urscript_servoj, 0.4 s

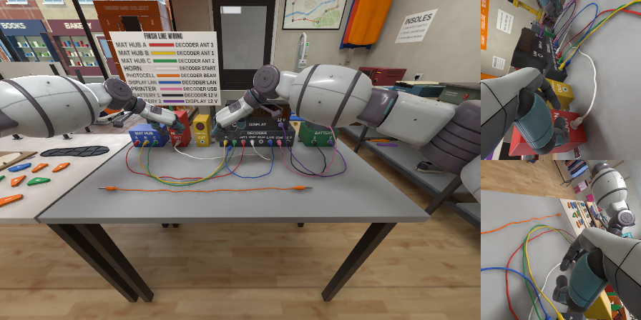R joints 131 31 -86 86 117 -55 -68, 837 55 125, 38 19 -90, -32 94 6, 2, tips 24 42 133, 27 74 135, 9 54 93. L joints 136 51 -100 73 127 -47 -83, 962 313 93, 52 1 -85, -12 99 -7, 6, tips 24 -39 133, 26 -77 135, 8 -54 93. Torso joints 278. Base. Head 0 33. Camera 267 0 397, 84 0 -55, 0 -100 0
servoj([2.2826, 0.5431, -1.4960, 1.4934, 2.0341, -0.9659, -1.1841]) # right
rq_move(251) # right
set_thumb([0.024, 0.042, 0.133]) # right
set_index([0.027, 0.074, 0.135]) # right
set_middle([0.009, 0.054, 0.093]) # right
servoj([2.3696, 0.8824, -1.7398, 1.2683, 2.2097, -0.8257, -1.4502]) # left
rq_move(241) # left
set_thumb([0.024, -0.039, 0.133]) # left
set_index([0.026, -0.077, 0.135]) # left
set_middle([0.008, -0.054, 0.093]) # left
set_torso([0.278])
set_base([0.000, 0.000, 0.0000])
set_head([0.0000, 0.5774])

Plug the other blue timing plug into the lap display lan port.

servoj([2.1787, 0.4767, -1.4554, 1.3670, 2.1520, -1.1343, -1.4716]) # right
set_thumb([0.024, 0.043, 0.133]) # right
set_index([0.027, 0.075, 0.135]) # right
servoj([2.3685, 0.8828, -1.7397, 1.2688, 2.2103, -0.8251, -1.4509]) # left
rq_move(242) # left
set_base([0.000, 0.000, -0.0001])
